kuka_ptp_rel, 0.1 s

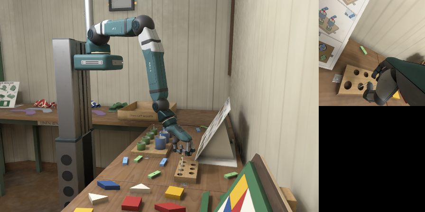R joints 36 82 87 -26 0, 521 -312 71, 0 0 -100, 81 -58 0, 9, tips 18 30 106, 18 64 107, 7 44 74. Torso joints 977. Base. Camera 534 -1296 456, -11 98 -17, 99 11 0

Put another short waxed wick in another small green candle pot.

PTP_REL {A1 -0.03, A2 0.83, A3 -0.73, A4 -0.10, A5 0.02}
GRIP(0.6)
SET_thumb({thumb_x 0.3, thumb_y 5.8, thumb_z -3.4})
SET_index({index_x 1.3, index_y -5.5, index_z -3.5})
SET_middle({middle_x 1.0, middle_y 0.0, middle_z -1.2})
